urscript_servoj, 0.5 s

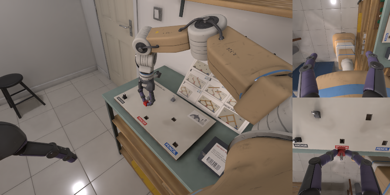R joints 98 36 -115 66 -73 14 -60, 473 -387 141, 1 0 -100, -100 0 -1, 17, tips 0 -16 146, 0 17 146. L joints 128 2 -88 105 -82 37 -74, 280 48 352, 0 0 -100, 0 -100 0, 126, tips 0 75 146, 0 -74 147. Torso joints 577. Base. Head -40 42. Camera 82 -56 633, 57 -48 -67, -64 -77 0
servoj([1.7187, 0.6262, -2.0118, 1.1458, -1.2771, 0.2387, -1.0396]) # right
rq_move(221) # right
set_thumb([0.000, -0.016, 0.146]) # right
set_index([0.000, 0.017, 0.146]) # right
servoj([2.2383, 0.0301, -1.5366, 1.8285, -1.4304, 0.6471, -1.2840]) # left
rq_move(0) # left
set_thumb([0.000, 0.075, 0.146]) # left
set_index([0.000, -0.074, 0.147]) # left
set_torso([0.577])
set_base([0.000, 0.000, 0.0000])
set_head([-0.6995, 0.7348])

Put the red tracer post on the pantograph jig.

servoj([1.5435, 0.6313, -2.0160, 1.2424, -1.1010, -0.0174, -0.9205]) # right
rq_move(251) # right
set_thumb([0.000, -0.006, 0.142]) # right
set_index([0.000, 0.002, 0.141]) # right
servoj([2.2379, 0.0304, -1.5380, 1.8272, -1.4304, 0.6469, -1.2859]) # left
set_head([-0.6982, 0.7349])
